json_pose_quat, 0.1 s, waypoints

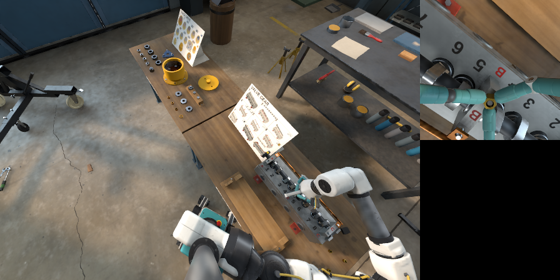R 383 -303 168, 0 0 -100, 36 93 0, 12, tips 0 -12 167, 11 6 167, -12 6 168. Base. Camera 95 18 1008, 39 21 -90, 46 -89 -1
{"arm": {"position": [0.383, -0.303, 0.168], "rotation": [0.001, 0.184, 0.983, -0.001], "gripper": 0.012, "thumb": [0.000, -0.012, 0.167], "index": [0.011, 0.006, 0.167], "middle": [-0.012, 0.006, 0.168]}, "base": [0.000, 0.000, 0.000]}

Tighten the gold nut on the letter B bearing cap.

{"arm": {"position": [0.383, -0.303, 0.169], "rotation": [0.000, -0.137, 0.991, 0.000], "gripper": 0.016, "thumb": [0.000, -0.015, 0.167], "index": [0.013, 0.008, 0.166], "middle": [-0.014, 0.008, 0.168]}, "base": [0.000, -0.001, 0.001]}
